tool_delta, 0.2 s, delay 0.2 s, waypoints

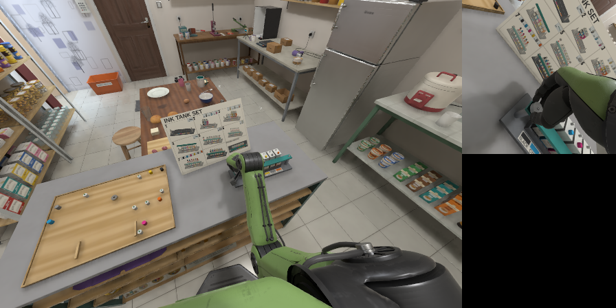R 26 591 418, 18 97 14, -59 -1 80, 18, tips 16 29 124, 24 63 125, 6 61 125, -10 40 62. Base. Camera 683, 0 75 66, 100 0 0

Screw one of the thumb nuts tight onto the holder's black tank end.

R498500501504521531485t504538482i497483493m500481490r500501496 B500500500
